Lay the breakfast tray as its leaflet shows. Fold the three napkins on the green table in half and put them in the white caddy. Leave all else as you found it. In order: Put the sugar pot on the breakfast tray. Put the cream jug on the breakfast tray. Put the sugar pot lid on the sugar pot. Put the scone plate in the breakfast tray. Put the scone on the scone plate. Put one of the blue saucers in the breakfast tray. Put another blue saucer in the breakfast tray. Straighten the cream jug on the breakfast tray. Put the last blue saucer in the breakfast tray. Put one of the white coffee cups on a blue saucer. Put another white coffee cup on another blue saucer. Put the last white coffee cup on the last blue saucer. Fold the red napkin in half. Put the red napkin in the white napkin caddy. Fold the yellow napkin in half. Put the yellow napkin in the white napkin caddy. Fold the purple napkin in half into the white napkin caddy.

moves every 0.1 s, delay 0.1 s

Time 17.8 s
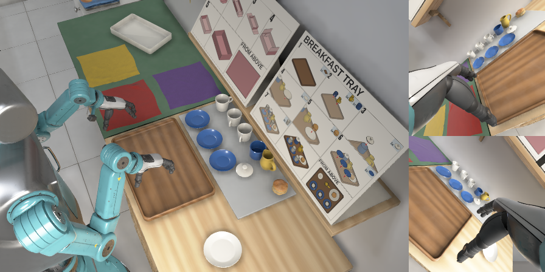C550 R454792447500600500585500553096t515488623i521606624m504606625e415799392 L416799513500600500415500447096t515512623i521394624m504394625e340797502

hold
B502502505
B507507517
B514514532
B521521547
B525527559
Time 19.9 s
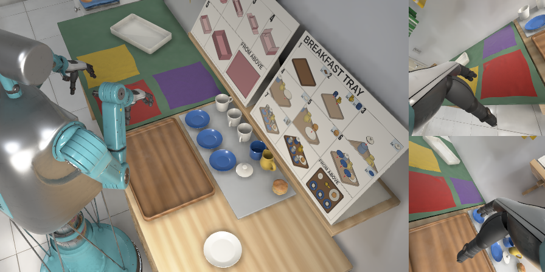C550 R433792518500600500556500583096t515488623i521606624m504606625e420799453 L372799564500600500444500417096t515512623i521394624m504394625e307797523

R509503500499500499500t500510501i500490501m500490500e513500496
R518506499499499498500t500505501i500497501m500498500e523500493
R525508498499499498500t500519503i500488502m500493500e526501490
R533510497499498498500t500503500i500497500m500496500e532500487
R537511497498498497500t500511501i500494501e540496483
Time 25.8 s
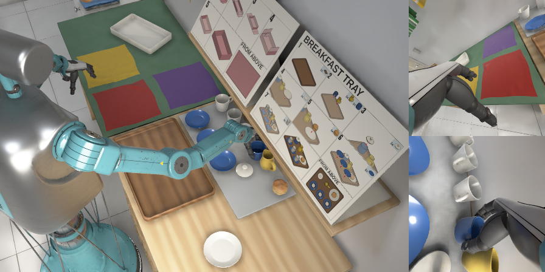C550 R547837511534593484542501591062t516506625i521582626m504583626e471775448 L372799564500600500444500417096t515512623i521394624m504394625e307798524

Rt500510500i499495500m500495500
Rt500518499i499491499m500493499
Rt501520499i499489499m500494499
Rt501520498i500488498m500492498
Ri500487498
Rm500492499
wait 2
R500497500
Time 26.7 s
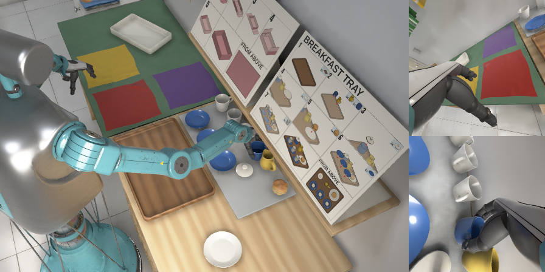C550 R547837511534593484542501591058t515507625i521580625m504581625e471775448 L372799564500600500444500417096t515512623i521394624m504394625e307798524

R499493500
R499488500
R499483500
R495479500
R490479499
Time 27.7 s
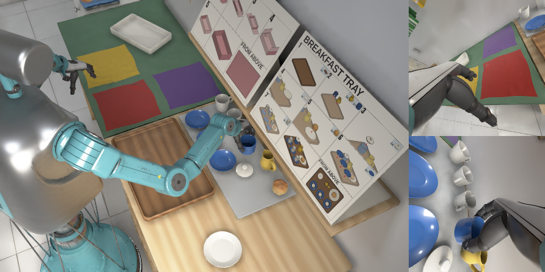C550 R534825509534593484542500591058t516507624i521580625m504581625e469782436 L372799564500600500444500417096t515512623i521394624m504394625e307797524

R460499505
R461500510
R461500513
R462500515
R461500516
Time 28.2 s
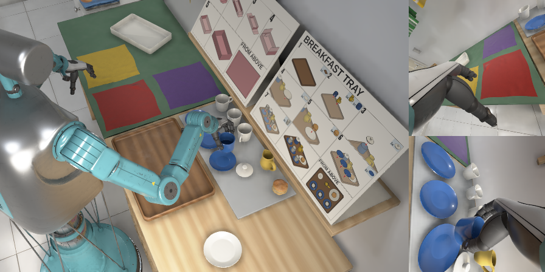C550 R513824513534593484542500591058t516507624i521580625m504581625e462789432 L372799564500600500444500417096t515512623i521394624m504394625e307797524

R462500516
R462500516
R461500516
R461500516
R462501516
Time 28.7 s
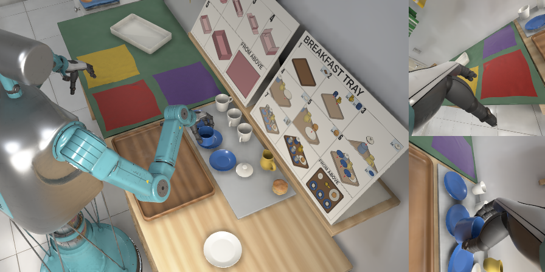C550 R495824520534593484542500591058t516507624i521580625m504581625e454794437 L372799564500600500444500417096t515512623i521394624m504394625e307797524

R462500516
R461500516
R461500516e487502513
R461500516e497498512
R462500516e503495513
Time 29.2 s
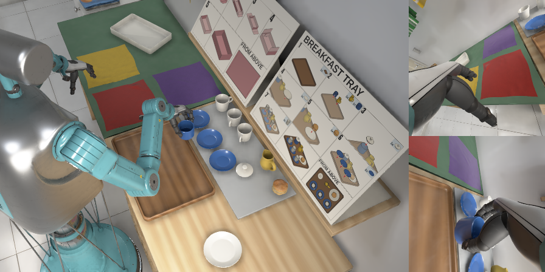C550 R473825529534593484542500591058t516507624i521580625m504581625e445796444 L372799564500600500444500417096t515512623i521394624m504394625e307797524

R463501515e504494515
R465502514e498495515
R470505512
R476509510
R483515507
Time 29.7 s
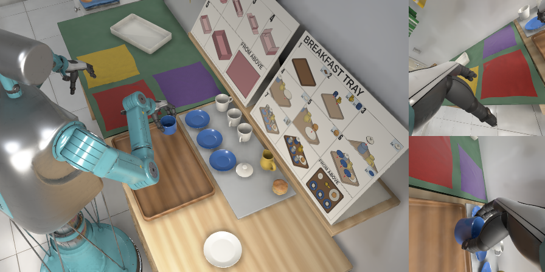C550 R456826536534593484542500591058t516507624i521580625m504581625e444794451 L372799564500600500444500417096t515512623i521394624m504394625e307797523

R488518505
R493518502
R495516502
R497512501
R498507501
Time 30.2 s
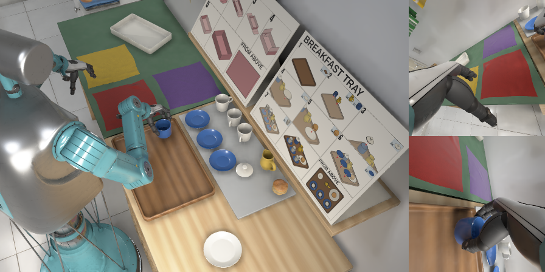C550 R451835538534593484542501591058t516507624i521580625m504581625e439796452 L372799564500600500444500417096t515512623i521394624m504394625e307797523

R500503500
hold
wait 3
R500500500
R500501500
R500502500
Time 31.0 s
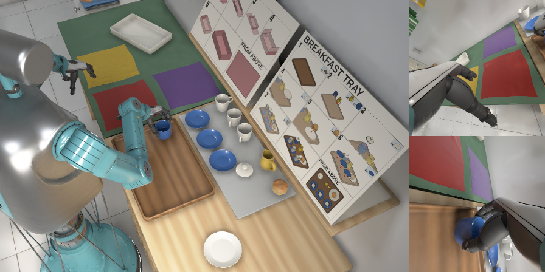C550 R451836538534593484542501591058t516507624i521580625m504581625e438796452 L372799564500600500444500417096t515512623i521394624m504394625e307797523

R500502500
R499502500
hold
R500502500t499520498m501493498
hold
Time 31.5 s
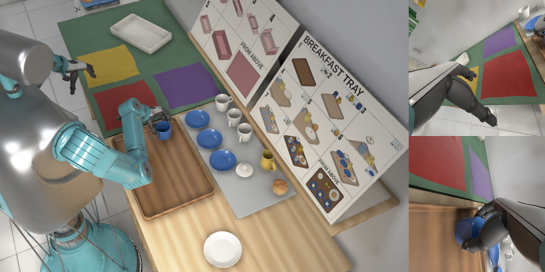C550 R451837538534593484542501591058t516507624i521580625m504581625e438796452 L372799564500600500444500417096t515512623i521394624m504394625e307797523

R500502499
R500502499
R500502500
R500502500t502520499
R500500500
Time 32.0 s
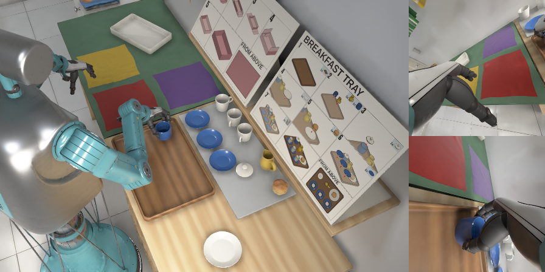C550 R451838538534593484542500591058t514507624i522580625m505581625e438796452 L372799564500600500444500417096t515512623i521394624m504394625e307797523

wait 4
Rt503520498i499489499m500493499
Rt502514499i499492499m500495499
Rt500504500i500498500m500498500
Rt499499500i500501500m500501500
Rt499499500
R500500499t500499500i500502500m500502500
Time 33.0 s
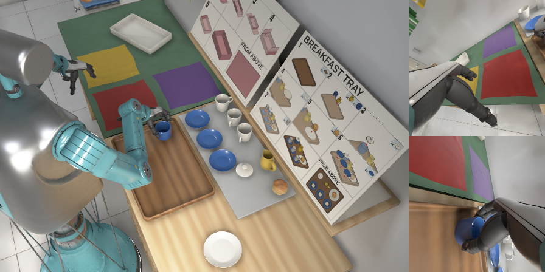C550 R451838538534593484542500591062t514505624i521581625m504583625e438796452 L372799564500600500444500417096t515512623i521394624m504394625e307797523

Rt500498500i500502500m500503500
Rt500494500i500509500m500509500
Rt500492500i500513500m500511500
Rt501496500i500510500
Rm500504500
hold
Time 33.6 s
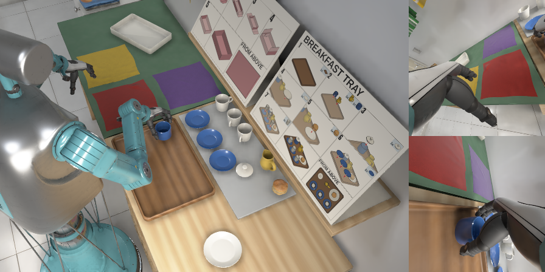C550 R451838538534593484542501591081t515499624i521594625m504594625e438796452 L372799564500600500444500417096t515512623i521394624m504394625e307797523

hold
R500495501
R500489501
R501481501
R502476500
R503479500
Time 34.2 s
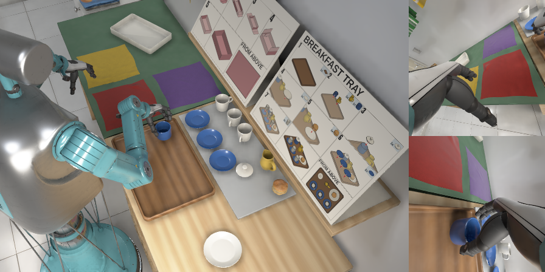C550 R451832538534593484542500591081t515499624i521594625m504594625e439796452 L372799564500600500444500417096t515512623i521394624m504394625e307797523

R503485500
R502492500
hold
hold
hold
R504500498t500505500i500494500m500495500
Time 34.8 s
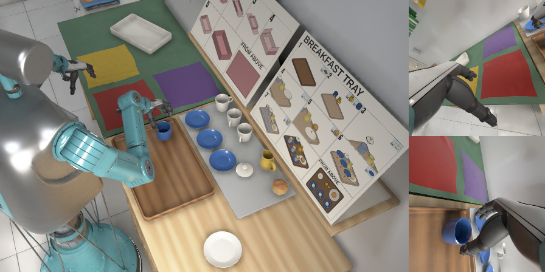C550 R452827538534593484542501591081t515499624i521594625m504594625e440795454 L372799564500600500444500417096t515512623i521394624m504394625e307797523

R510499496501501500500t500510500i500490500
R519498491t500506500i500495500m500495500e515498490
R526497487501502501500t500504500i500495500m500495500e521496486
R534496484501502501500t500503500m500495500e523496482
R538495482502503501500t500502500i500498500m500499500
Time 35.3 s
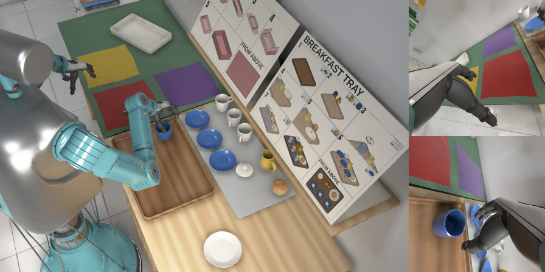C550 R460826534533593484544500590065t515507625i521586625m504587625e445794450 L372799564500600500444500417096t515512623i521394624m504394625e307797523

R540495480502503501500t500509500i500494500m500498500
R541495480502503501500t500501500i500499500m500499500
R542496480t500507500i500495500m500496500
R541495480501502500500t500497500i500503500m500499500
R541495480502503500500
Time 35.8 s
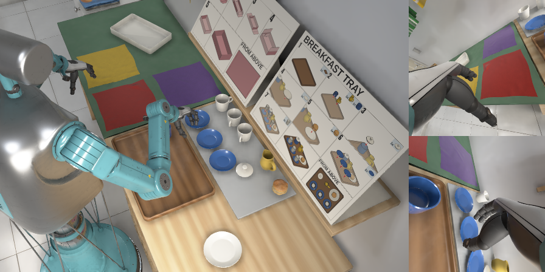C550 R482823524531594486547498588054t515513625i521581625m504584625e456792439 L372799564500600500444500417096t515512623i521394624m504394625e307797523

R541495481502503501500
R541495481502503501500
R540495481502503500500
R540496480502503500500e516488483
R541496481502503501500
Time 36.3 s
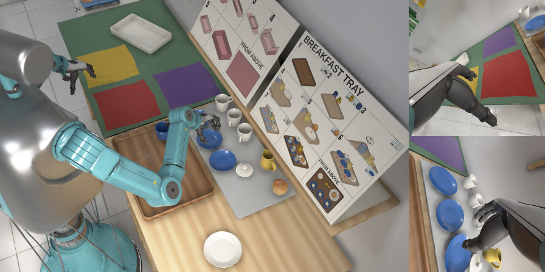C550 R502821514529595488552495585060t515509625i521584625m504584625e464788429 L372799564500600500444500417096t515512623i521394624m504394625e307797523

R543496483502503501500
R543497484502503500500
R543498485502504500500
R543498485502504500500
R543498485502504500500
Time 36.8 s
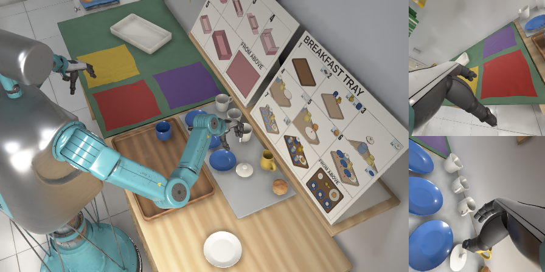C550 R525819506527596489557493582060t515509625i521584625m504584625e470781424 L372799564500600500444500417096t515512623i521394624m504394625e307797523

R542499486502503500500
R542500486503503500500
R540501487503503500500
R535504489502503500500
R529509491
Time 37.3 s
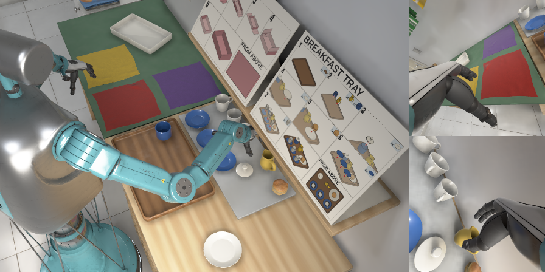C550 R544819499526596491561490578060t515509625i521584625m504584625e475776426 L372799564500600500444500417096t515512623i521394624m504394625e307797523

R520515494
R513518497500501499500
R507517499
R504514500
R501510500
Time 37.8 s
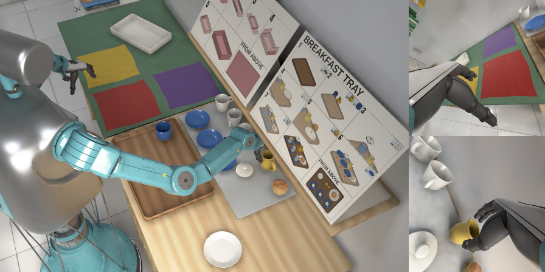C550 R554826497526596491563490577060t515509625i521584625m504584625e477774431 L372799564500600500444500417096t515512623i521394624m504394625e307797523

R500507500
hold
hold
hold
Rt500505500i500495500m500495500
hold
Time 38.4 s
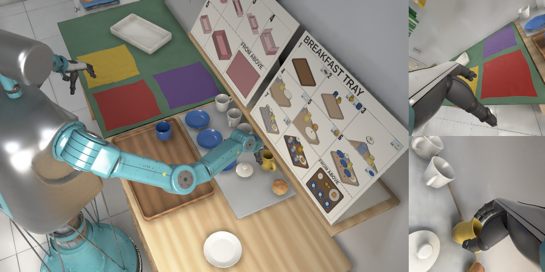C550 R555829497527596491563489577060t515509625i521584625m504584625e476774433 L372799564500600500444500417096t515512623i521394624m504394625e307797523

Ri500495500m500495500
Rt500504500i500495500m500495500
Rt500504500i500495500m500495500
Rt500504500i500495500m500495500
Rt500504500i500495500m500501500
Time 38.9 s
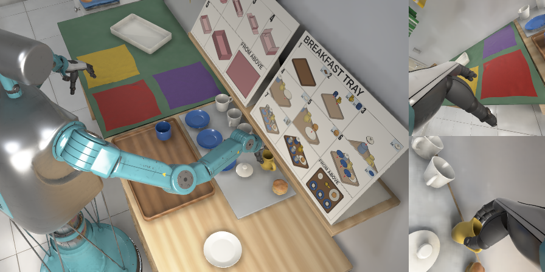C550 R555829497527596491563489577045t515516625i521576626m504576625e476774433 L372799564500600500444500417096t515512623i521394624m504394625e307797523

Rt500504500i500495500m500501500
Rt500505500i500494500
Rt500501500i500498500m500499500
Rt500507499i499495499m500497500
Rt501514497i499490497m500495499
Rt501519496i499487497m500494499
